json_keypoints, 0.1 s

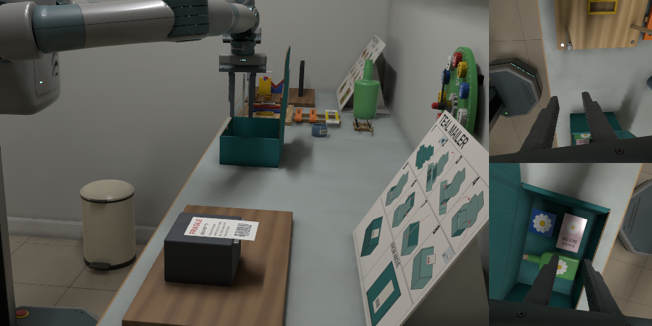R 620 152 964, 0 1 -100, -100 -2 0, 40. L 611 501 1010, 0 -33 -94, 100 2 0, 40. Base. Camera 641 -1500 1332, -1 95 -30, 100 1 3
{"right": {"points": [619.9, 150.4, 1084.5, 649.7, 152.3, 964.4, 589.5, 150.9, 964.5]}, "left": {"points": [610.0, 541.2, 1123.4, 640.4, 501.5, 1010.3, 580.8, 500.6, 1010.3]}, "base": [0.0, 0.0, 0.000]}

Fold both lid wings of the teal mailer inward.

{"right": {"points": [615.7, 93.2, 1144.7, 641.2, 102.1, 1024.8, 588.3, 103.0, 1025.3]}, "left": {"points": [615.1, 473.8, 1170.7, 643.0, 438.0, 1055.6, 583.4, 439.7, 1056.1]}, "base": [0.0, 0.1, 0.000]}
